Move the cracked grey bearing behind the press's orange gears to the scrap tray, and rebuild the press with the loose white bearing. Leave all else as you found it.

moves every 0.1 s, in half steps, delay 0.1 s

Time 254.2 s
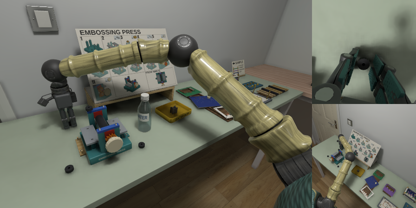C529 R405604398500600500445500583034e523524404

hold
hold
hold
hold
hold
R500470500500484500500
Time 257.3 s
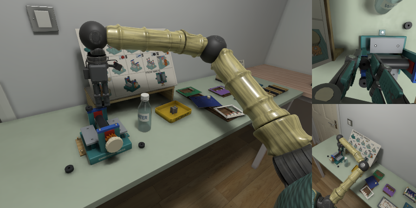C529 R449571389500600500529500404021e560526432

R500508500
R500508500
hold
hold
R500504500500544500500
R500502500500588500500e505482493
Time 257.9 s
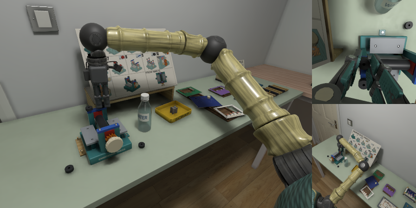C529 R449572389500600500525500403021e560525432

R498502500500604500500
R498502500500604500500
R498502500500606500500e508474486
R500502500500608500500
R500502500500608500500e507472484
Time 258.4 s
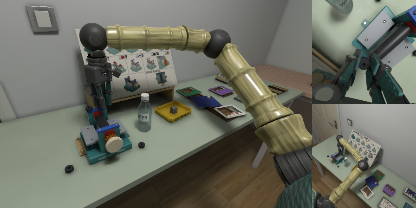C529 R449572389500600500434500424021e562518429

R500502500500608500500
R498502500500608500500
R498502500500608500500e506468479
R498502500500608500500
R498502500500608500500e506466475
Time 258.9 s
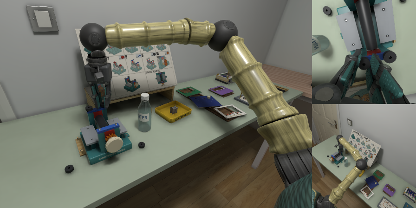C529 R449572389500600500401500516021e564509423

R498502500500608500500
R498502500500608500500e504460467
R500502500502610500500
R498502500502612500500e503456459
R498502500500614500500
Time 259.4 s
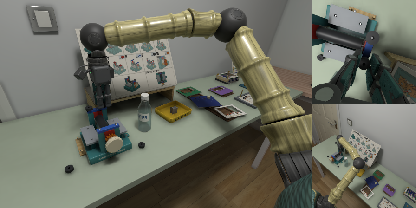C529 R449572389500600500463500593021e565498414

R498502500500614500500e499456451
R498502500500614498500
R498502500500614498500e495452440
R498502498502616500500e495452436
R498502500502618500500
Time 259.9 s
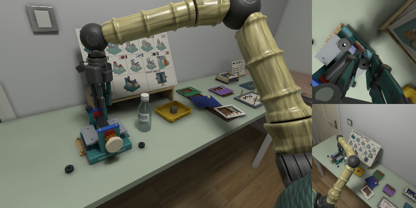C529 R449572389500600499564501576021e565485399

R498502500500620500500e488454421
R498502500502620500500
R498502500502618498500e482460412
R498502498500618498500
R498502500500618500500e475470405
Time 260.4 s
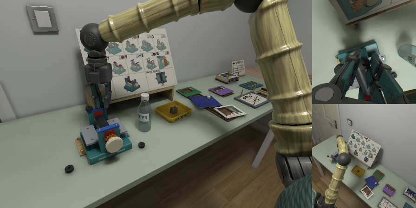C529 R449572389500600499597500475021e562474376

R498502498502620500500
R498502498502618498500e468480398
R498502498502618498500
R498502500502618498500e462494399
R498502500502600498500
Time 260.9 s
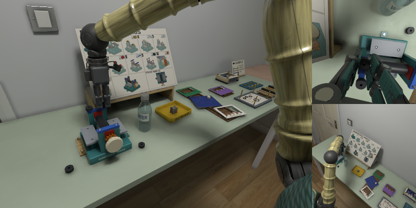C529 R449572389499600499519499402021e553470350

R498502500502554500500
hold
hold
R498502500500496500511
R498500500500486500500e497500494
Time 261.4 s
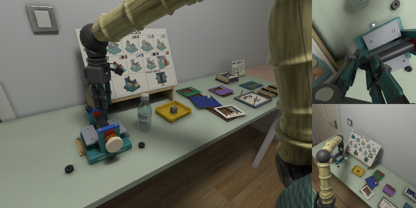C529 R449572389500600500484500401021e551470344

R500498498502446500500
R501496496502404500500e531498570
R502498500500384500500
R501500504500382500500e536510601
R500500498500382500500
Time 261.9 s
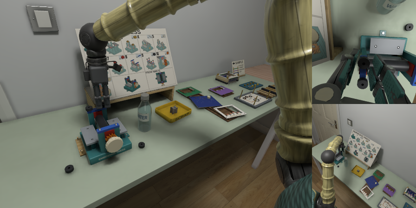C529 R449572390500600500553500415032e557470361

R499498496500382500500e528522601
R500500500500384500500
R500502500500384500500e521534594
R500500498500382500500
R500498500498382498500e513544587
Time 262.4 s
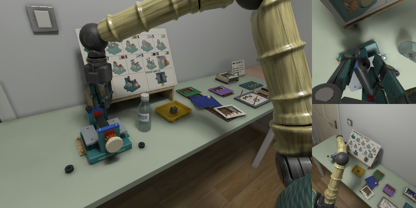C529 R449572389500600501599500511032e564478386

R500500500500382498500
R500500500500382500500e509548576
R502500498500382500500
R500500498500382500500e504552566
R498502498500384500500
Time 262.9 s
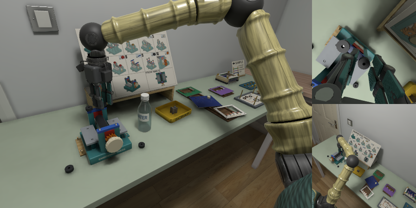C529 R449572389500600500533500594032e566491406

R500500500500388500500
R502498500500388500500e497546549
R502500498500388498500
R500502498500390498500e493546540
R500500498500392500500
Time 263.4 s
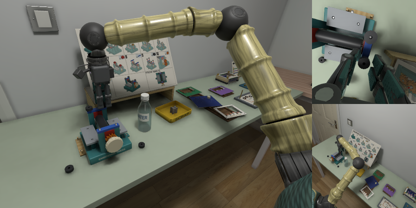C529 R449572389500600500433500574032e565504419

R500500500500392500500
R500500498500392500500e493538528
R500500498500394500500
R500500500500394500500
R500500498500392500500e492538524
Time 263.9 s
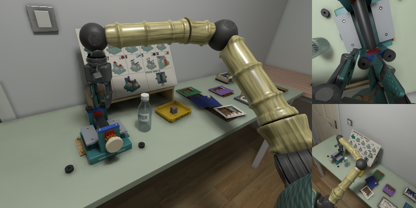C529 R449572389500600500402500482032e563513426

R500500498500392500500
R500502500500392500500
R500498500500394500500e491532516
R500498498500394500500
R500502498500394500500
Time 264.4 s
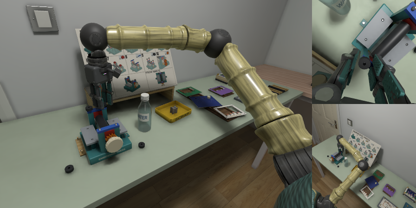C529 R449572389500600500464500407032e561522431

R500500498500396500500e490528514
R500500498500424500480
R500502500
R502502498500520500500
R500500500500568500500
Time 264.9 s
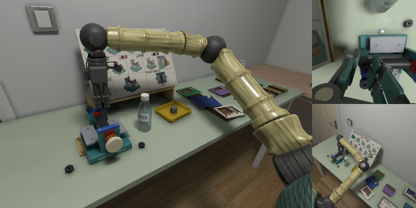C529 R449572389500600500524500403021e560526433

R500500500500596498500e504478487
R500500500500604498500
R500500500500604500500e506474487
R500500498502606500500
R500500498500606500500e505470483
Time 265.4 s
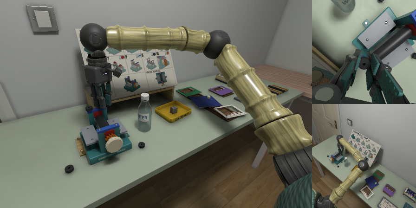C529 R449572389500600500439500421021e562518429

R500500498500608500500
R500500498500608500500e507468481
R500500498500608500500
R500500498500608500500e506466477
R500500498500606500500
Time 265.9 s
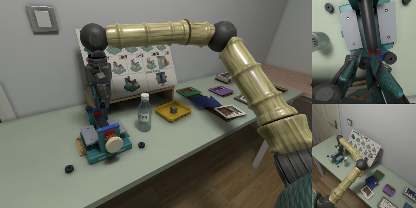C529 R449572389500600500401500511021e564509423

R500500498500606500500e505464471
R500500498500608500500
R498500498500610500500e502458465
R498500498500614498500
R498500498500612498500e500456455
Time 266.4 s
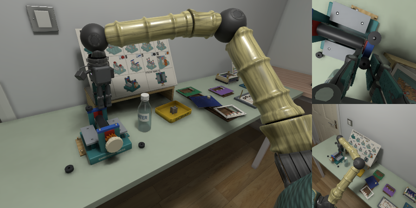C529 R449572389500600500458500591021e565498414

R498500498500612500500
R498500498500614500500e501456449
R498500498500614500500
R498500500500616500500e495454436
R498500500500616500500
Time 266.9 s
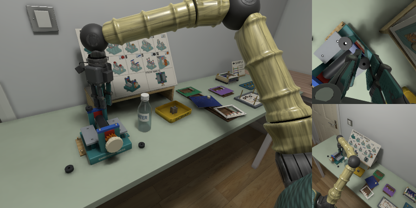C529 R449572389500600500560501580021e565486399

R498500500500618500500e488454423
R498500500502620498500e486456419
R498500500502620498500
R498500500502618500500e480464408
R500500500502618500500
